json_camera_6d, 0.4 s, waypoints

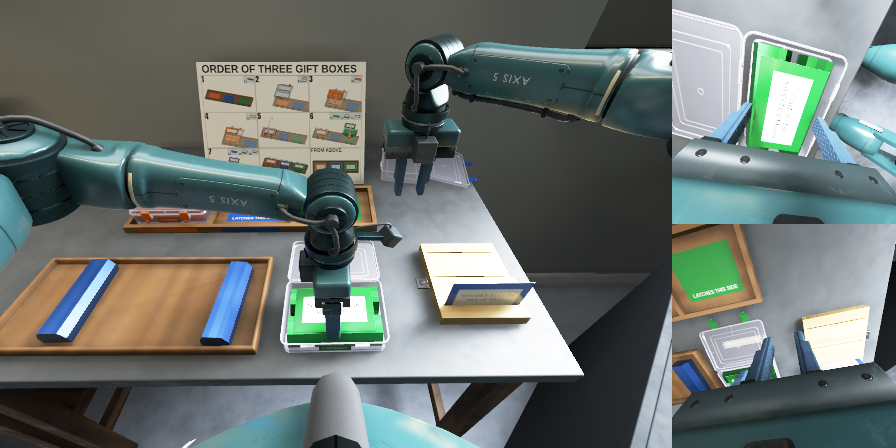R 134 -67 550, 0 73 68, 100 -2 2, 30. L -5 131 487, 1 76 65, 2 65 -76, 86. Base. Head 0 43. Camera 477, 0 -73 -68
{"right": {"position": [0.134, -0.067, 0.550], "rotation": [-0.030, -0.680, 0.733, 1.000, -0.022, 0.021], "gripper": 0.030}, "left": {"position": [-0.005, 0.131, 0.487], "rotation": [1.000, -0.020, 0.010, 0.021, 0.653, -0.757], "gripper": 0.086}, "base": [0.000, 0.000, 0.000], "head": [-0.001, 0.750]}

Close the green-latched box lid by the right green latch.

{"right": {"position": [0.076, -0.031, 0.579], "rotation": [-0.030, -0.679, 0.734, 1.000, -0.023, 0.020], "gripper": 0.030}, "left": {"position": [-0.052, 0.092, 0.465], "rotation": [0.997, -0.071, -0.039, 0.018, 0.663, -0.748], "gripper": 0.046}, "base": [0.000, 0.000, 0.000], "head": [0.000, 0.749]}
